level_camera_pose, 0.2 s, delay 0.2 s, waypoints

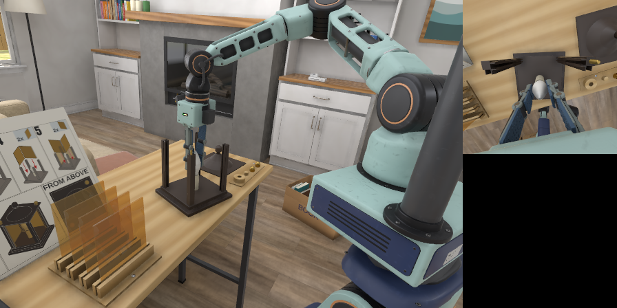R -80 362 770, -1 100 1, 53 0 85, 33. Base. Camera 1277, 3 39 92, 100 -8 0
R480591443499600501553500585033 B500500500

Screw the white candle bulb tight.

R480591443499600501552500585029
